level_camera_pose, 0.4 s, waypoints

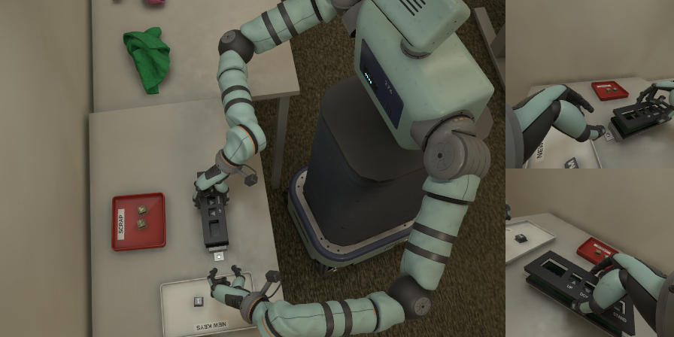R -102 1177 431, 6 92 -38, -99 0 -13, 33, tips 12 9 104, 13 71 105, 5 38 53. L -66 1133 257, -11 64 76, 99 0 14, 18, tips 13 -18 104, 13 -60 106, 5 -36 62. Camera 1239, 0 91 41, 100 0 0
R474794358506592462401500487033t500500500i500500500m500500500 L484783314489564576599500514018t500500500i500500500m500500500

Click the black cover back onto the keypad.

R475797358505592462401500487017t502527495i502473496m500500501 L483784317489565575599500514021t500502500i500497499
